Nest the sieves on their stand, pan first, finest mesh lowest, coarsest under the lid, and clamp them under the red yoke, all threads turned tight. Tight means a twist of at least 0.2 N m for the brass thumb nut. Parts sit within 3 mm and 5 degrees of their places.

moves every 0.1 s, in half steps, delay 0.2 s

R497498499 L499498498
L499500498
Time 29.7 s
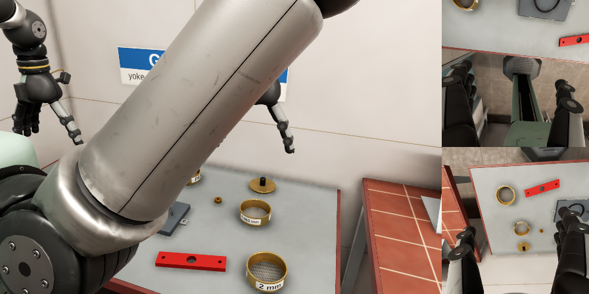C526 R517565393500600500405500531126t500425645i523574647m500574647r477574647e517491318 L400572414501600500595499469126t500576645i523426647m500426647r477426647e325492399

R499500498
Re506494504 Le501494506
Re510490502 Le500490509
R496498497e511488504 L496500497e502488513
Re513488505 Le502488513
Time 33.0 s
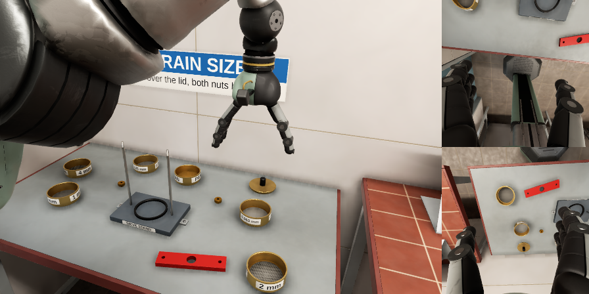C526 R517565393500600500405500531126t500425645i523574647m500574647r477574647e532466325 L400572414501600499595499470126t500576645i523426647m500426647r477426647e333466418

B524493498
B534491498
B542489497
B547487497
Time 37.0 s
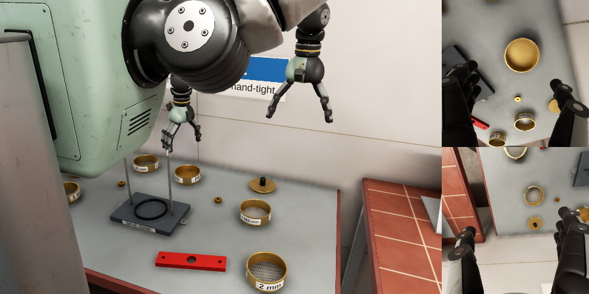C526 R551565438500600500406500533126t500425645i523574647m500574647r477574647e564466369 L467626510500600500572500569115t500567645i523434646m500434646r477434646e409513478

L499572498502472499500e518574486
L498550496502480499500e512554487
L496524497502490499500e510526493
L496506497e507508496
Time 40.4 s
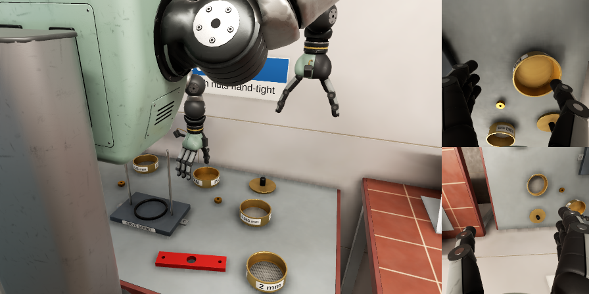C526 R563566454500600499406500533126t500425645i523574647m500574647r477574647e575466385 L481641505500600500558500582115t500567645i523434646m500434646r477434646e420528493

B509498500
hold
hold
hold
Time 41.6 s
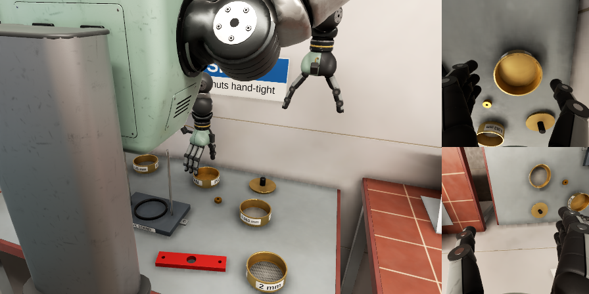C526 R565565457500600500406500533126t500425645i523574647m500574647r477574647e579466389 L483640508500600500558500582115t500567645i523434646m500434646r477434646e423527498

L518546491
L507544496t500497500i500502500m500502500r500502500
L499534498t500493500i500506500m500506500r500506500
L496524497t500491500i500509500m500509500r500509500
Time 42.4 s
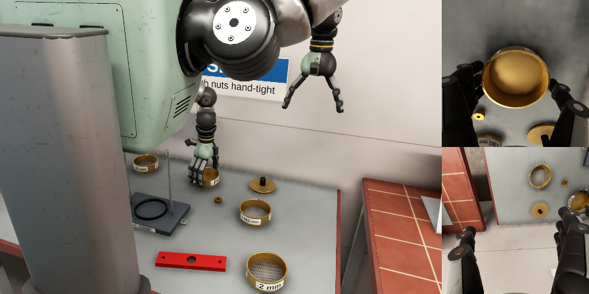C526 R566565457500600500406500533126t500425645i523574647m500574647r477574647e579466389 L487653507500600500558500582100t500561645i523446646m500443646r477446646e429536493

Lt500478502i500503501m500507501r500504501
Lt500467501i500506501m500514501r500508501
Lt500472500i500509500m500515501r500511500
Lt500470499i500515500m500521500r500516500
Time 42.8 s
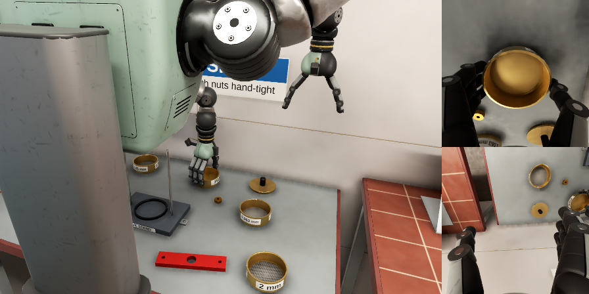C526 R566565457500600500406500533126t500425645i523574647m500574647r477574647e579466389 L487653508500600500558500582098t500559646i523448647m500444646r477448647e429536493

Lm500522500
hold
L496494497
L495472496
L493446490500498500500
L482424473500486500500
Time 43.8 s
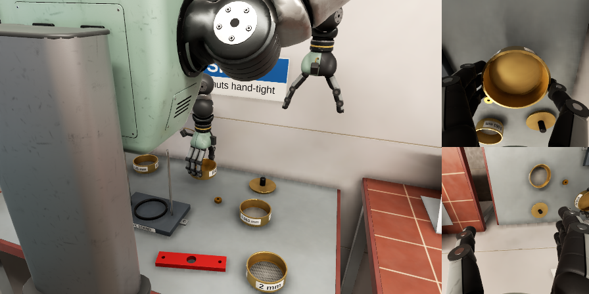C526 R566565458500600500406500533126t500425645i523574647m500574647r477574647e579466389 L483636500500600500546500589097t500559646i523448647m500444646r477448647e418526499

L466408446500462500500e467442510
L467408445500462500500e477424507
L466406446498462501500e482408500
L466408446498462501500e487400493
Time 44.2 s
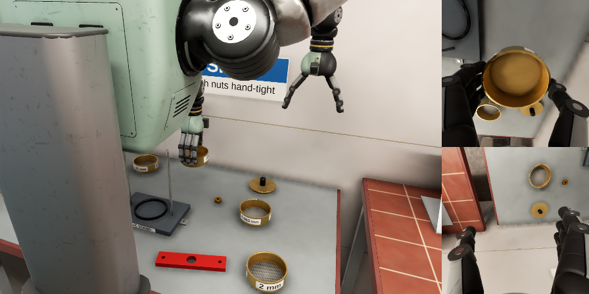C526 R566565458500600500406500533126t500425645i523574647m500574647r477574647e579465389 L475616489501600501519499598097t500558646i523448647m500444646r477448647e410512502

L463410445498464501500e481408489
L466408446498464501500e483408484
L469414448498464501500e480424483
L475430459500472500500e482448487
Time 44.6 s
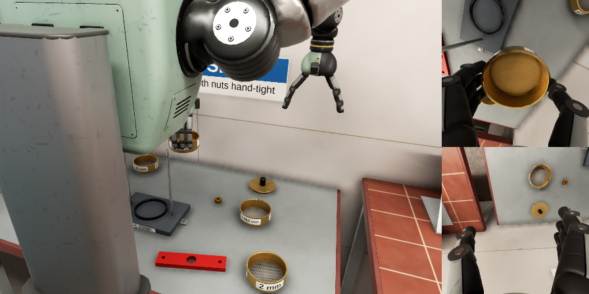C526 R566565457500600500406500533126t500425645i523574647m500574647r477574647e579466389 L468596477500600501492499600097t500558646i523448647m500444646r477448647e406492500

L481454472498482501500e485472492
L490476485498490501500e494488496
Le499496498
hold
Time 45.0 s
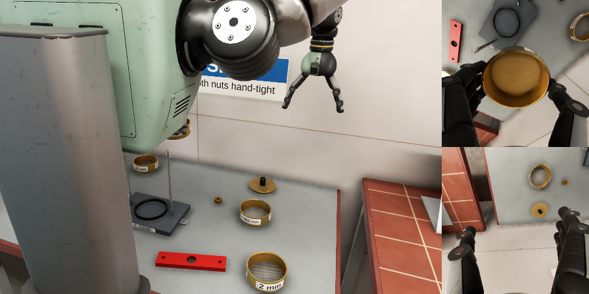C526 R566565457500600500406500533126t500425645i523574647m500574647r477574647e579466389 L464584469500600501474500596097t500558646i523448647m500444646r477448647e402484497

hold
hold
B492505500
B480514500
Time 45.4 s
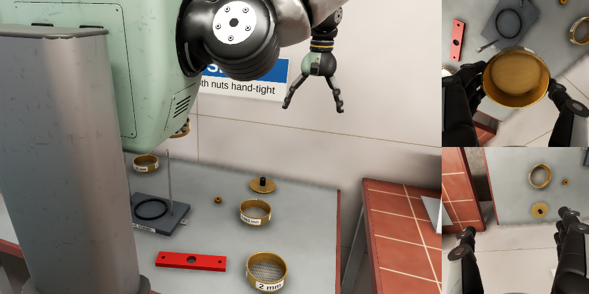C526 R566565458500600500406500533126t500425645i523574647m500574647r477574647e579466389 L464583469500600500473500596097t500558646i523448647m500444646r477448647e403484497

B467523500
B460527501
B459527501
B466523501
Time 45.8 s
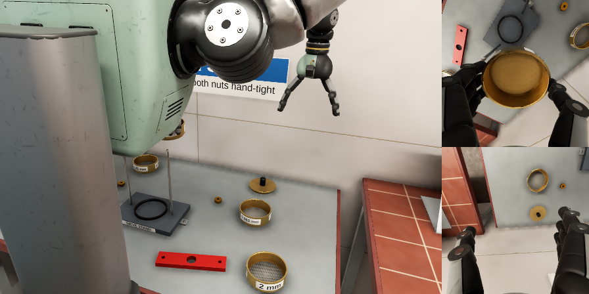C526 R557566451499600499406500534126t500425645i523574647m500574647r477574647e567465380 L455584463499600500473500596097t500558646i523448647m500444646r477448647e390484489

B479515500
B493505500
hold
hold
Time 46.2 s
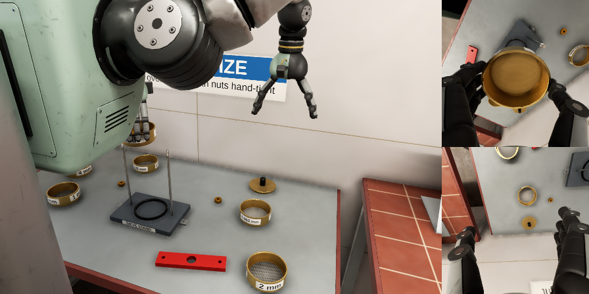C526 R541564440501600500406501533126t500425645i523574647m500574647r477574647e556466374 L439583452501600501473499596097t500558646i523448647m500444646r477448647e380484481

hold
hold
hold
hold
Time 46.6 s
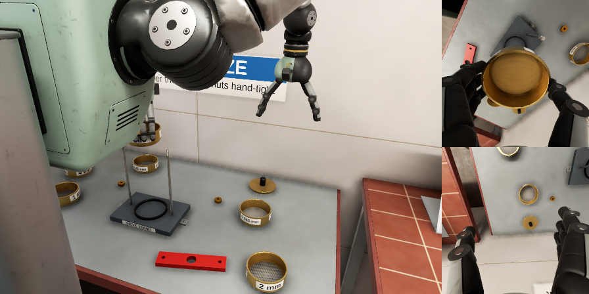C526 R546566443500600499406500533126t500425645i523574647m500574647r477574647e557466373 L443584454499600500473500596097t500558646i523448647m500444646r477448647e381484482

hold
hold
hold
L499520498
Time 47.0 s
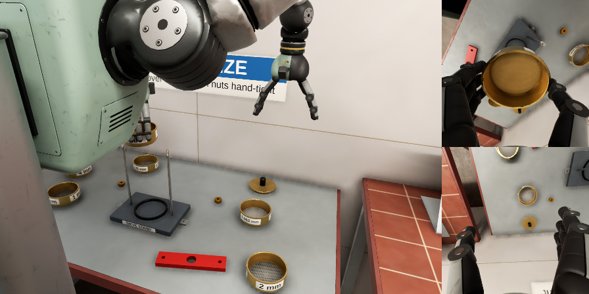C526 R544565442500600500406500533126t500425645i523574647m500574647r477574647e557466374 L442583453500600500473500596097t500558646i523448647m500444646r477448647e381484481

L498546496
L499572498
L500590500
L500598500
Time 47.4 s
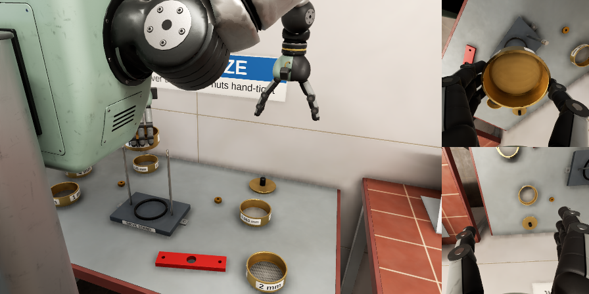C526 R544565442500600500406500533126t500425645i523574647m500574647r477574647e557466373 L442593453500600500473500596097t500558646i523448647m500444646r477448647e384491483

L500598500e521568510
L496600497e521566505
L496600496
L496596496
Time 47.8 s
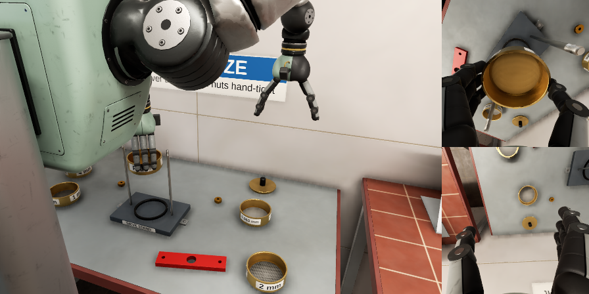C526 R544565442500600500406500533126t500425645i523574647m500574647r477574647e557466374 L443615454499600500472500596097t500558646i523448647m500444646r477448647e389506485

L496588497
L497566499
L497544499
L497520499
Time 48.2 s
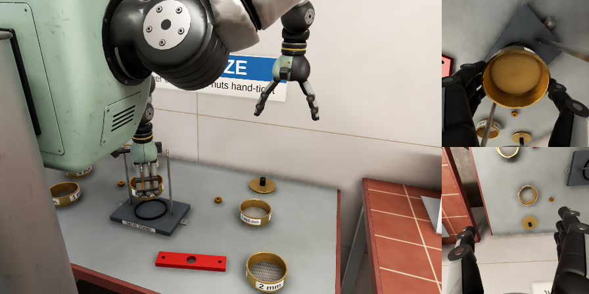C526 R544565442500600500406500533126t500425645i523574647m500574647r477574647e557466373 L443633453499600500472500596097t500558646i523448647m500444646r477448647e392521485

hold
L496498497
hold
hold
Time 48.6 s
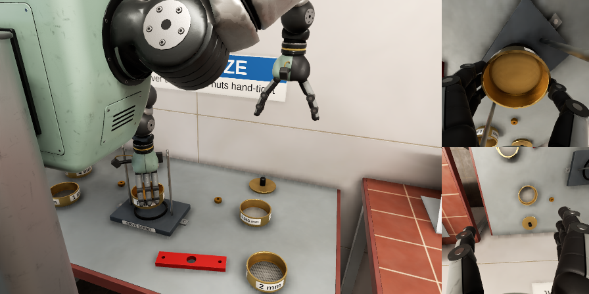C526 R544565442500600500406500533126t500425645i523574647m500574647r477574647e557466373 L443637454500600500472500596097t500558646i523448647m500444646r477448647e392523485

hold
L501514502
L503530505e507518496
L502536504e509522495
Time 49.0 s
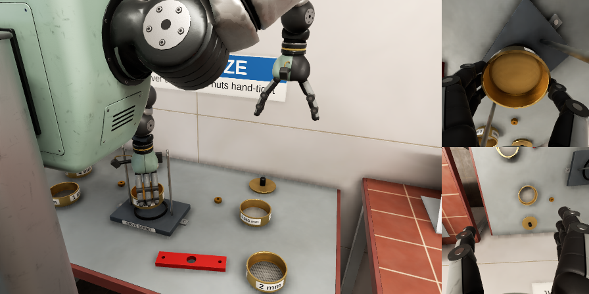C526 R544565442500600500406500533126t500425645i523574647m500574647r477574647e557466374 L443639454500600500472500596097t500558646i523448647m500444646r477448647e392524484

L501530502500502500500e507518496
L497522499e507514496
L498514501
L499512498
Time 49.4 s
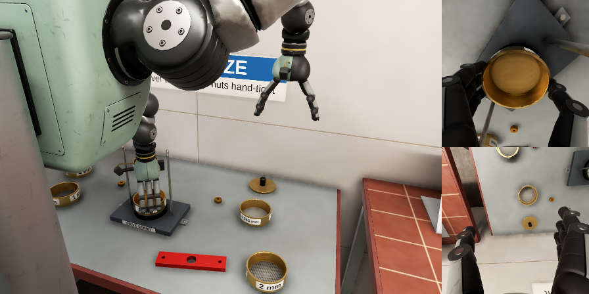C526 R544565442500600500406500533126t500425645i523574647m500574647r477574647e557466373 L443646455499600500473500596097t500558646i523448647m500444646r477448647e394528483

L499510498t500479500i500511500m500517501r500512500
L496506497t500493501i500504500m500506501r500504500
Lt500499500i500499500m500499500r500499500
Lt500500501
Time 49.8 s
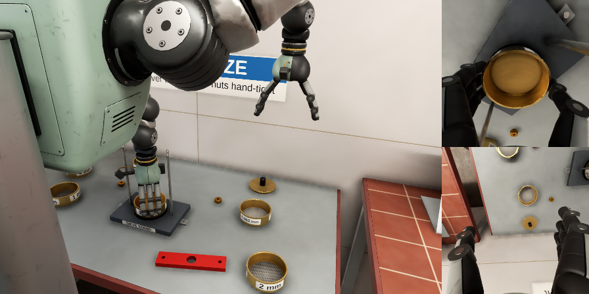C526 R544565442500600500406500533126t500425645i523574647m500574647r477574647e557466373 L444648455500600500473500596098t500560645i523448647m500444647r477449647e394529483

Li500499500m500499500r500499500
Lt500499500i500499500m500499500r500499500
Lt500501500i500497500m500497500r500496500
Lt500504500i500492500m500494500r500492500
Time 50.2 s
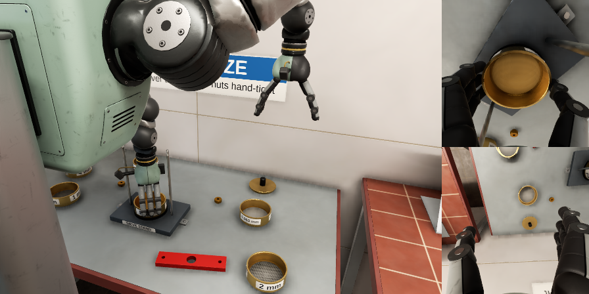C526 R544565442500600500406500533126t500425645i523574647m500574647r477574647e557466373 L443648455500600500473500596102t500562645i523447647m500442646r477447647e394529483

Lt500505500i500492500r500492500
Lt500502500i500494500m500498500
hold
Lt500498500
hold
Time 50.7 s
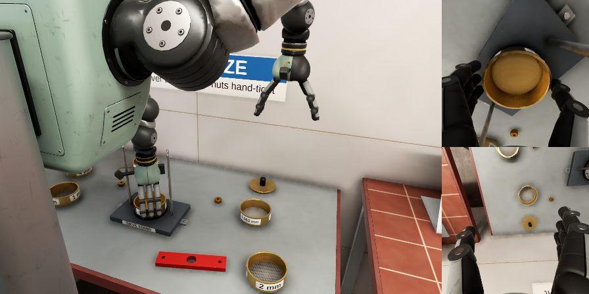C526 R544565442500600500406500533126t500425645i523574647m500574647r477574647e557466373 L443648455500600500473500596109t500564645i523438647m500437647r477438647e394529483

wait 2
L497472499
L498442501
L500414500
L497398499e483428511
Re499500507 L497388499e483418506
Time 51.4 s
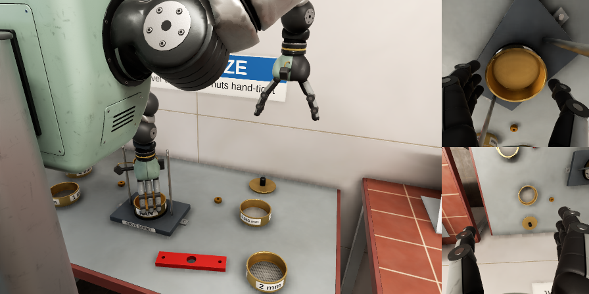C526 R544565442500600500406500533126t500425645i523574647m500574647r477574647e557466373 L443640455500600500473500596109t500564645i523438647m500437647r477438647e392522485

L498388501e481420503
L500386500e481418498
L496388502e478420496
L494388510500498500500e467420492
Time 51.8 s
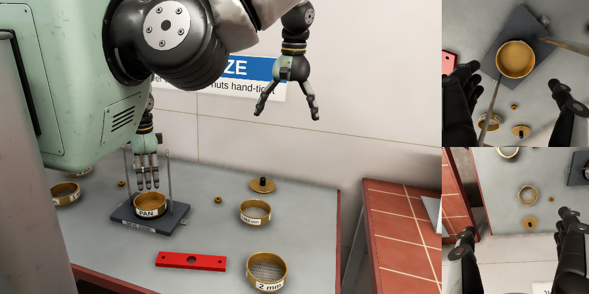C526 R544565442500600500406500533126t500425645i523574647m500574647r477574647e557466373 L443613455500600500473500596109t500564645i523438647m500437647r477438647e388505485

L487396522e457432490
L477412548e439442490
L467432573498500501500
L457468589
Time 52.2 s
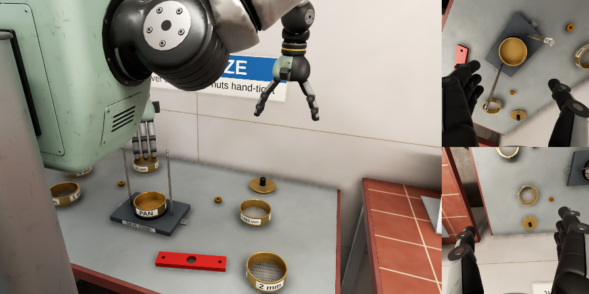C526 R544565442500600500406500533126t500425645i523574647m500574647r477574647e557466374 L441591460500600501473500596109t500564645i523438647m500437647r477438647e378489483

L455498597
L456520599
L456530599
L455532597e474518502
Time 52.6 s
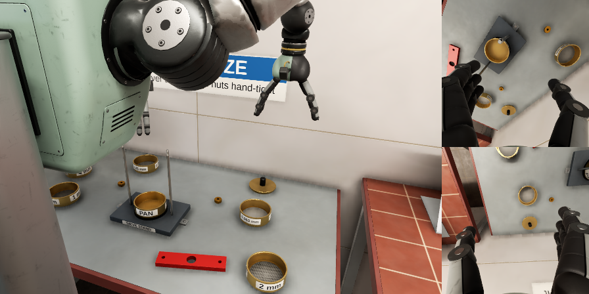C526 R544565442500600500406500533126t500425645i523574647m500574647r477574647e557466374 L432588481500600499473501596109t500564645i523438647m500437647r477438647e365489483

L454534595e480514501
L457540591e488522504
L458548586
L462562580
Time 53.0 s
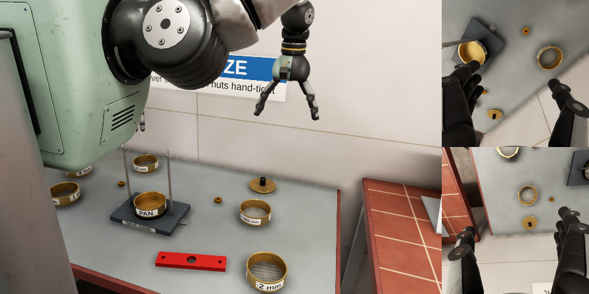C526 R544565442500600500406500533126t500425645i523574647m500574647r477574647e557466373 L424595500500600499473501596109t500564645i523438647m500437647r477438647e359493483

L468576570500500500500
L475588553
L480600537
L488604520
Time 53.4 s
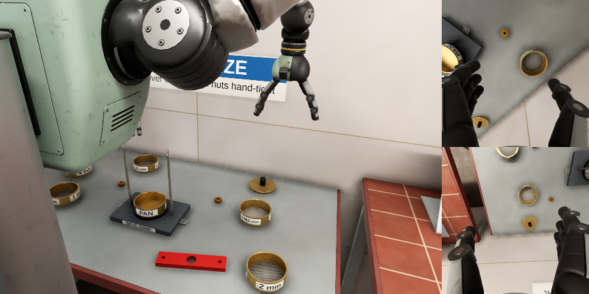C526 R544565442500600500406500533126t500425645i523574647m500574647r477574647e557466373 L417610517500600499473501596109t500564645i523438647m500437647r477438647e362503485

L495600507
L498578501e521562503
L499554498e513550500
L498526496
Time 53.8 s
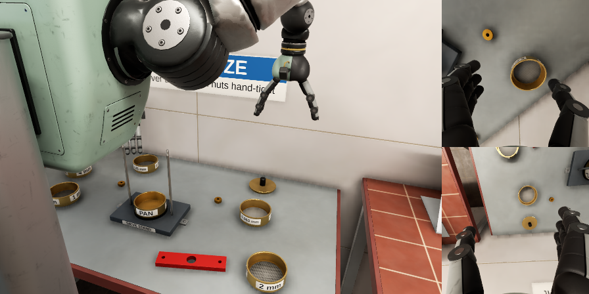C526 R544565442500600500406500533126t500425645i523574647m500574647r477574647e557466373 L415632522500600499473501596109t500564645i523438647m500437647r477438647e366517486

hold
hold
L499498498
hold
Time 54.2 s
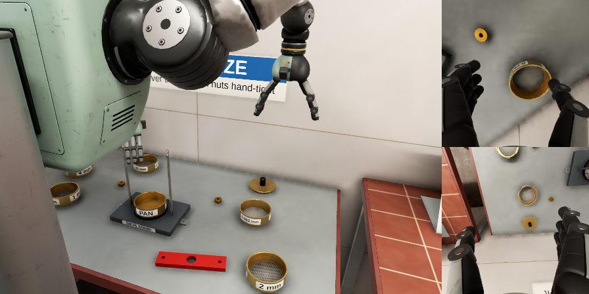C526 R544565442500600500406500533126t500425645i523574647m500574647r477574647e557466373 L415637522500600500473501596109t500564645i523438647m500437647r477438647e366520486

hold
R501498497
R504496496502500499500
R508494494502502499500
R512494489502502499500
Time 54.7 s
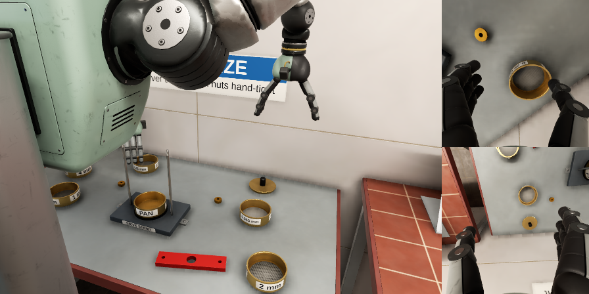C526 R545565442500600500406500533126t500425645i523574647m500574647r477574647e557466373 L415637522500600500473500596109t500564645i523438647m500437647r477438647e366520486

R516494487504502500500e501498484
R521494487504504500500e499496480
R522492486506504499500e500500478
R525492483506504499500e503502471
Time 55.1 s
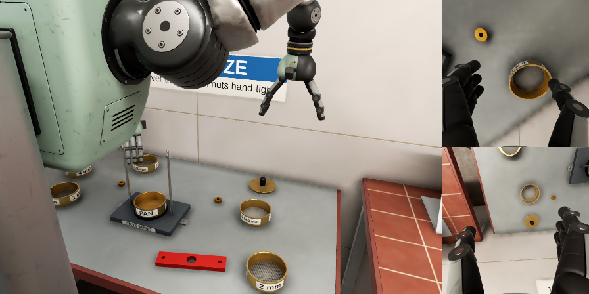C526 R548564440500600503406499535126t500425645i523574647m500574647r477574647e558466368 L415637522500600500473500596109t500564645i523438647m500437647r477438647e366520486

R526494480506504499500e505504470
R528496479507504501500e504506469
R529496478507504501500e505508466
R529498478507504501500e506510463
